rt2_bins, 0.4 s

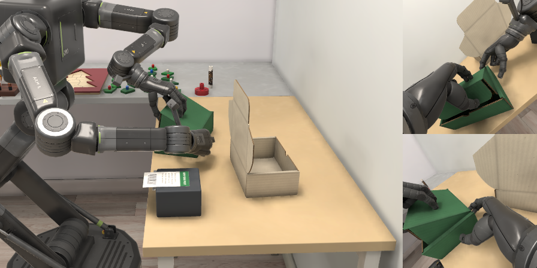R 488 -144 850, -41 71 -57, 87 49 0, 66, tips 15 7 124, 23 88 125, 7 87 125, -10 41 66, -21 39 60. L 417 -77 911, 33 -2 -94, -94 8 -33, 55, tips 14 -9 124, 23 -79 126, 6 -80 125, -10 -40 64, -21 -39 59. Base. Camera 669 -1444 1455, -10 91 -40, 99 12 1

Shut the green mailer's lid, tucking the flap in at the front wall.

0 128 128 128 128 128 128 90 128 128 128 128 127 128 128 128 128 128 128 128 128 128 128 125 128 123 127 129 128 156 128 128 128 128 128 128 128 128 128 128 127 127 129 127 126 128 128 128
